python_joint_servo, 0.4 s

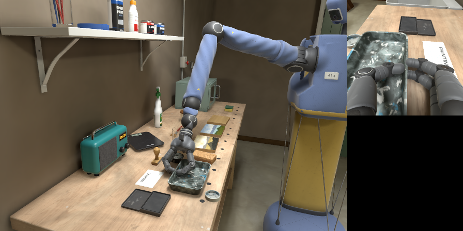R joints -58 125 0 88 14 -8 -146, 885 -724 17, 76 1 -65, 1 -100 -1, 0, tips 0 -12 158, 15 10 160, -15 7 159. Torso joints 738. Camera 1749 -440 547, -91 -31 -29, -33 94 2
arm.servo_j([-1.010, 2.189, 0.001, 1.539, 0.250, -0.135, -2.540])
arm.gripper.move(0.000)
arm.move_thumb(0.000, -0.012, 0.158)
arm.move_index(0.015, 0.010, 0.160)
arm.move_middle(-0.015, 0.007, 0.159)
torso.move(0.738)

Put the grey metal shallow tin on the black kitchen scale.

arm.servo_j([-0.906, 2.152, -0.028, 1.564, 0.221, -0.070, -2.490])
arm.move_thumb(0.000, 0.004, 0.148)
arm.move_index(0.015, -0.005, 0.151)
arm.move_middle(-0.015, -0.002, 0.153)
